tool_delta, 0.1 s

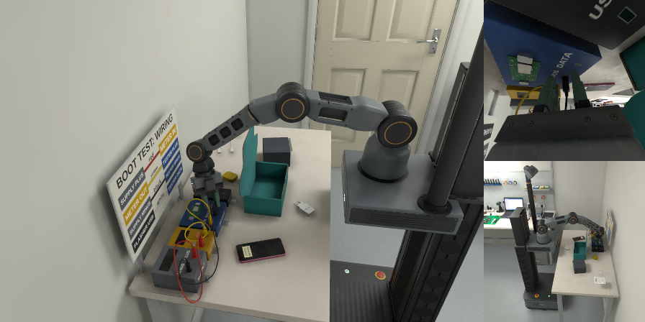R -134 797 915, 16 91 -39, 92 1 39, 26. Base. Camera 1682, -2 56 83, 100 4 0

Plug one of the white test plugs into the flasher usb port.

R509505466504503512504 B500500500
